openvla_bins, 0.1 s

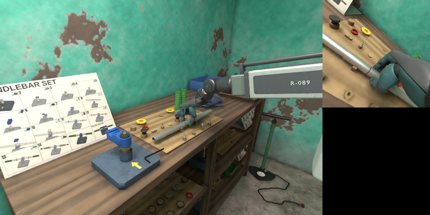R 125 71 927, -2 93 35, -72 -26 64, 21, tips 15 29 122, 24 65 123, 6 65 122, -8 30 74, -16 31 64. Base. Camera 433, 2 -93 -36

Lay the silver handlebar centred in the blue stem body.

128 128 128 128 128 128 16 128 128 128 128 128 128 128 128 128 128 128 127 128 128 127 128 128 128
